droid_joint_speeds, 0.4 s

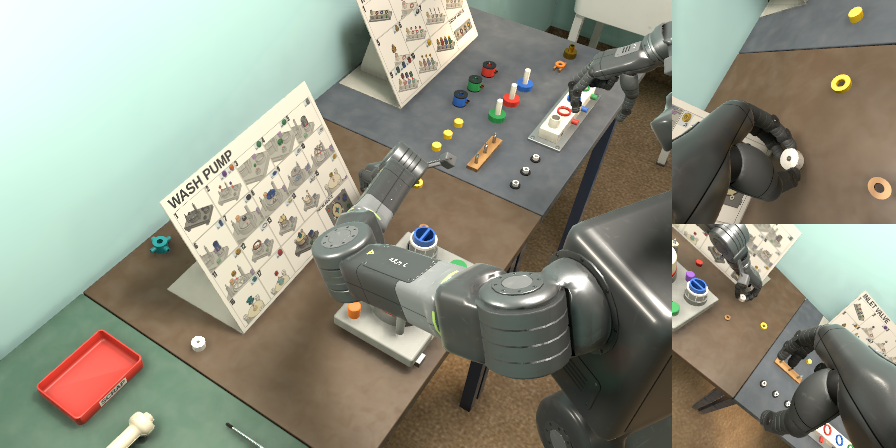R joints 60 65 -39 118 85 -79 6, 421 -250 1143, 0 0 -100, 76 65 0, 62, tips 15 9 124, 24 85 126, 6 85 125, -10 40 66, -22 39 60. L joints 61 18 -78 66 35 -54 52, 607 70 864, 0 0 -100, -99 11 0, 17, tips 15 -30 124, 24 -63 126, 6 -61 125, -10 -43 56, -22 -42 51. Torso joints 390. Base. Camera -332 608 1927, 63 -28 -72, -41 -91 1

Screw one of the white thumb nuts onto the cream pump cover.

[0.00, 0.00, 0.00, 0.01, 0.00, 0.00, 0.01, 0.36, 0.000, 0.000, 0.000, 0.000, 0.000, 0.000, 0.000, 0.000, 0.000, 0.000, 0.000, 0.000, 0.000, 0.000, 0.000, 0.13, 0.41, -0.02, 0.67, 0.21, -0.17, -0.10, 0.98, 0.000, 0.000, 0.000, 0.000, 0.000, 0.000, 0.000, 0.000, 0.000, 0.000, 0.000, 0.000, 0.000, 0.000, 0.000, -0.001, 0.000, 0.000, 0.000]
